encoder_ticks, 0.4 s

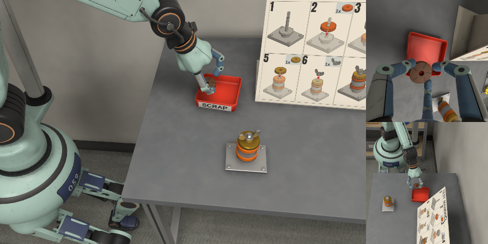R joints -24 6 112 0 27 48, 455 220 85, 35 23 -91, 86 -46 22, 44, tips 0 -35 147, 18 10 143, -29 20 146. Torso joints 155. Base. Camera 511 -375 624, -16 62 -77, 99 14 -9
1775,2117,3322,2045,2359,2597,44,0,-35,147,18,10,143,-29,20,146,155,0,0,2048

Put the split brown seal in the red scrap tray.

1774,2123,3319,2069,2355,2567,29,0,-25,143,17,10,142,-20,6,142,155,0,0,2048
